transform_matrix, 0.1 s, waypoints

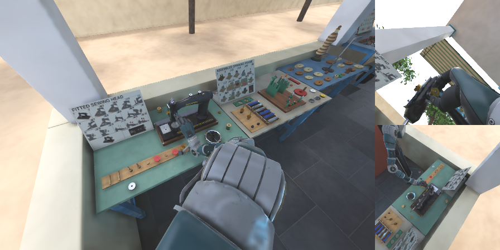R 445 -500 185, 86 -50 0, 10 18 98, 17, tips 16 30 124, 24 62 126, 5 61 126, -11 43 56, -22 42 51. Base. Head -57 50. Camera 94 -69 795, 35 -53 -77, -84 -55 0
matrix: 0.494 0.103 0.863 0.445 0.844 0.183 -0.504 -0.500 -0.210 0.978 0.004 0.185; gripper: 0.017; thumb: 0.016 0.030 0.124; index: 0.024 0.062 0.126; middle: 0.005 0.061 0.126; ring: -0.011 0.043 0.056; little: -0.022 0.042 0.051
base: 0.000 0.000 0.000
head: -0.990 0.875

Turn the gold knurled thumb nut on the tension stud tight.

matrix: 0.484 0.155 0.861 0.445 0.820 0.261 -0.508 -0.501 -0.304 0.953 -0.001 0.185; gripper: 0.004; thumb: 0.016 0.031 0.124; index: 0.024 0.062 0.125; middle: 0.005 0.061 0.125; little: -0.021 0.041 0.051
head: -0.983 0.872
